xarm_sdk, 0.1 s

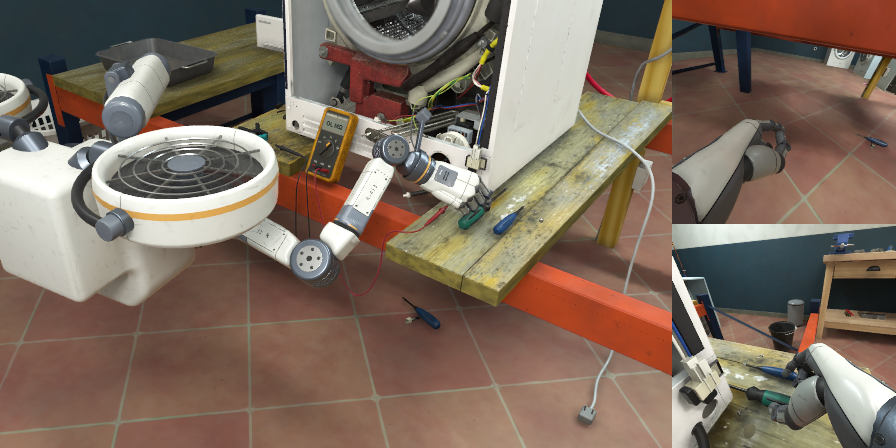R 329 -655 617, 61 -23 -76, -18 -97 15, 27, tips 14 18 124, 15 75 125, 7 43 74, -10 40 66, -21 39 60. L 298 71 256, 26 -67 -69, -95 -29 -9, 0, tips 33 -78 94, 28 -110 122, 6 -40 64, -10 -38 59, -22 -38 55. Camera -779 -915 1238, 75 39 -53, 47 -88 1
right.set_servo_cartesian([329.1, -655.5, 617.2, 168.6, -39.2, -3.1])
right.set_gripper_position(236)
right.move_thumb(14.4, 17.6, 124.1)
right.move_index(14.6, 75.1, 125.0)
right.move_middle(6.6, 43.4, 74.3)
right.move_ring(-9.6, 39.8, 65.7)
right.move_little(-21.3, 38.8, 59.7)
left.set_servo_cartesian([297.7, 71.4, 256.2, -173.0, -45.6, -78.3])
left.set_gripper_position(0)
left.move_thumb(32.8, -78.1, 94.4)
left.move_index(28.3, -109.6, 121.7)
left.move_middle(5.5, -40.4, 64.0)
left.move_ring(-10.0, -37.9, 58.9)
left.move_little(-22.1, -37.8, 54.7)

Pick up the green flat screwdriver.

right.set_servo_cartesian([320.8, -655.1, 619.0, 169.4, -43.7, -3.1])
right.set_gripper_position(237)
right.move_thumb(14.5, 17.2, 124.1)
right.move_index(14.6, 74.8, 124.9)
right.move_middle(6.6, 43.5, 74.5)
right.move_little(-21.6, 38.7, 59.7)
left.set_servo_cartesian([297.6, 71.4, 255.8, -173.0, -45.6, -78.2])
left.move_thumb(32.9, -78.2, 95.1)
left.move_index(28.4, -109.8, 121.7)
left.move_middle(5.5, -40.4, 63.9)
left.move_ring(-10.4, -37.1, 59.1)
left.move_little(-22.0, -37.9, 54.7)
